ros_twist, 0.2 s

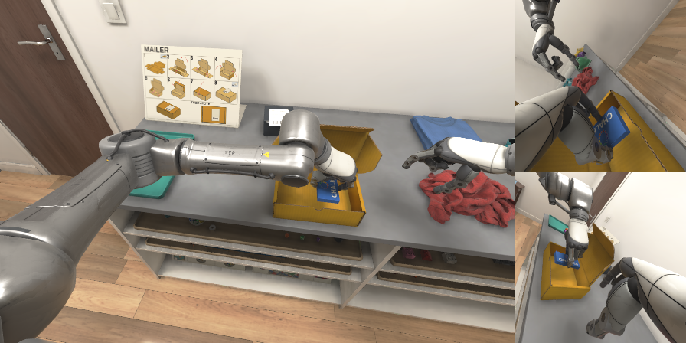R 564 -323 182, 23 20 -95, 58 76 29, 46, tips 12 8 134, 16 93 136, 7 47 80, -11 43 72. L 568 -123 109, 31 1 -95, -2 100 0, 34, tips 12 -12 134, 16 -77 135, 7 -48 68, -11 -46 60. Base. Head 9 46. Camera 135 9 590, 69 10 -72, 15 -99 0

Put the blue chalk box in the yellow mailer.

right_twist: {linear: {x: 0.000, y: 0.000, z: 0.000}, angular: {x: 0.00, y: 0.00, z: 0.00}}
right_gripper: {position: 0.046}
right_thumb: {thumb_x: 0.000, thumb_y: 0.000, thumb_z: 0.000}
right_index: {index_x: 0.000, index_y: 0.000, index_z: 0.000}
right_middle: {middle_x: 0.000, middle_y: 0.000, middle_z: 0.000}
right_ring: {ring_x: 0.000, ring_y: 0.000, ring_z: 0.000}
left_twist: {linear: {x: 0.036, y: -0.083, z: -0.040}, angular: {x: 0.00, y: 0.00, z: 0.00}}
left_gripper: {position: 0.019}
left_thumb: {thumb_x: 0.000, thumb_y: 0.000, thumb_z: 0.000}
left_index: {index_x: 0.000, index_y: 0.000, index_z: 0.000}
left_middle: {middle_x: 0.000, middle_y: 0.000, middle_z: 0.000}
left_ring: {ring_x: 0.000, ring_y: 0.000, ring_z: 0.000}
cmd_vel: {linear: {x: 0.000, y: 0.000}, angular: {z: 0.00}}
head: {pan: 0.00, tilt: 0.00}
